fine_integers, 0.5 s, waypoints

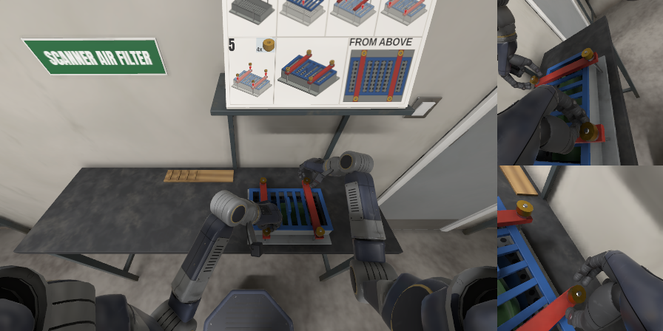R 545 -242 98, 0 1 -100, 88 48 0, 41, tips 15 19 124, 24 74 125, 6 75 125, -10 41 66, -22 39 59. L 342 -67 102, 1 0 -100, -39 92 0, 0, tips 6 -53 117, 23 -58 126, 7 -58 126, -10 -42 56, -22 -42 51. Base. Head 0 49. Camera 115 -4 684, 66 0 -75, 0 -100 0
54515,-24235,9759,-15975,-26957,-96,4089,1454,1873,12398,2377,7447,12528,566,7477,12473,-979,4054,6567,-2153,3934,5944,34222,-6683,10162,-6187,30743,1,0,571,-5329,11651,2291,-5765,12603,665,-5774,12567,-1002,-4223,5619,-2203,-4172,5089,0,0,0,10,8496

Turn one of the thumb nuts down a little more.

54458,-24241,11713,-16055,-26977,-84,4129,1443,1909,12399,2446,7465,12526,570,7478,12468,-981,4052,6575,-2132,3937,5953,33571,-6179,11726,-6199,30829,175,5075,1766,-1000,12435,2339,-7607,12581,624,-7528,12581,-996,-4060,6277,-2085,-3871,5948,0,17,3,4,8494
